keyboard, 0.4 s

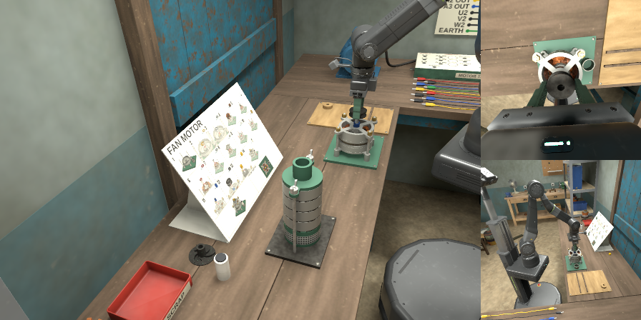R 327 567 1076, 0 100 0, 41 0 91, 54. Base. Camera 726, -5 56 83, 100 9 0

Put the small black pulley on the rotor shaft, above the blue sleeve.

> f17 x10
